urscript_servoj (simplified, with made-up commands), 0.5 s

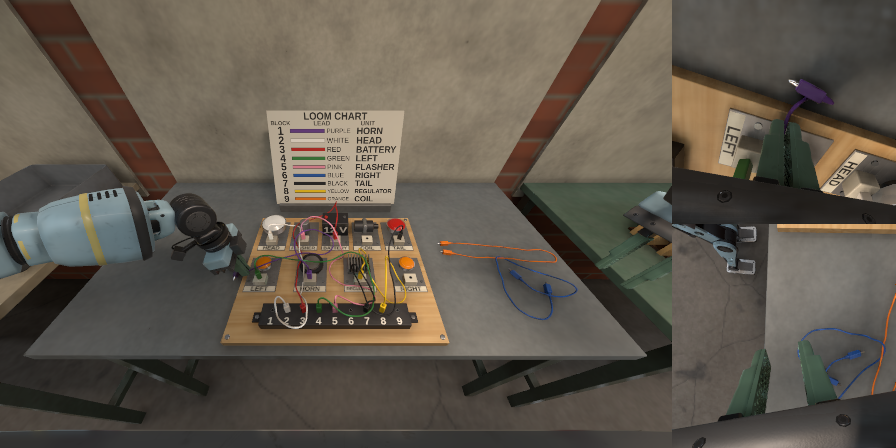R joints 131 86 -97 103 111 -99 95, 387 -463 232, -8 28 -96, 96 27 -1, 28. L joints 112 48 -109 96 94 -60 -37, 520 243 41, 3 -20 -98, 99 13 1, 3. Torso joints 432. Base. Head 0 45. Camera 182 0 545, 71 0 -70, 0 -100 0
right: servoj([2.2810, 1.5045, -1.6855, 1.7997, 1.9330, -1.7284, 1.6516])
right: rq_move(190)
left: servoj([1.9634, 0.8406, -1.9021, 1.6729, 1.6444, -1.0525, -0.6544])
left: rq_move(248)
set_torso([0.432])
set_base([0.000, 0.000, 0.0000])
set_head([0.0000, 0.7782])

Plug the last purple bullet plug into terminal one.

right: servoj([2.2863, 1.5055, -1.6808, 1.8021, 1.9346, -1.7337, 1.6551])
left: servoj([2.0016, 0.8750, -1.9242, 1.6851, 1.6786, -1.0632, -0.7329])
left: rq_move(255)
set_torso([0.430])
